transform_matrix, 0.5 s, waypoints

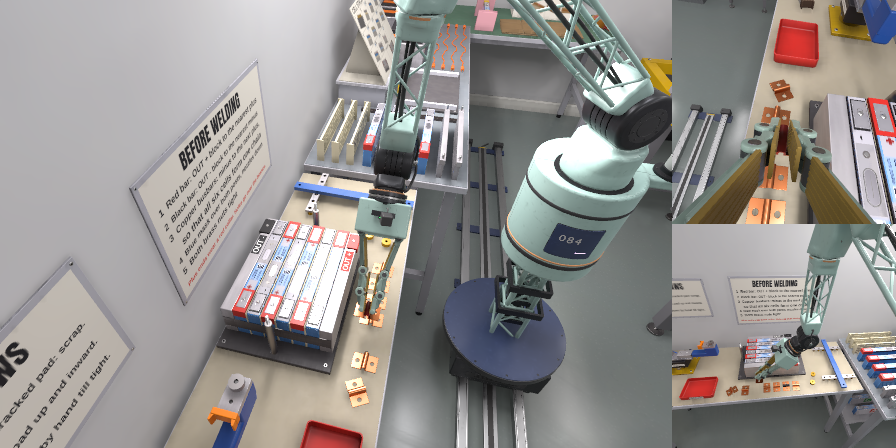R 500 -525 120, 67 -1 -74, -1 -100 0, 12. Camera 1043 -472 904, -70 -17 -70, -24 97 0
matrix: 0.743 -0.009 0.669 0.500 -0.004 -1.000 -0.010 -0.525 0.669 0.005 -0.743 0.120; gripper: 0.012

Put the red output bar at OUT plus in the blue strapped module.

matrix: 0.740 -0.005 0.672 0.409 -0.005 -1.000 -0.001 -0.569 0.672 -0.003 -0.740 0.171; gripper: 0.000
